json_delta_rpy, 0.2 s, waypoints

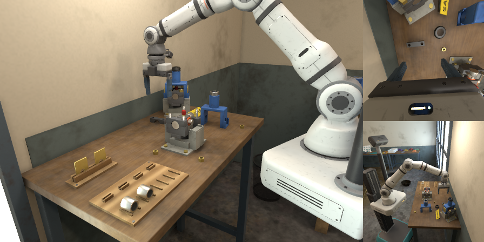R 630 272 148, 0 0 -100, -89 -46 0, 92. Base. Camera -253 770 407, 77 -53 -36, -57 -82 -2

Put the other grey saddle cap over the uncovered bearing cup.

{"arm": {"position": {"x": 36.3, "y": -9.3, "z": -29.7}, "rotation": {"roll": 0.0, "pitch": 0.0, "yaw": 0.7}}, "base": {"forward": 0.2, "left": 0.0, "turn_left": 0.0}}
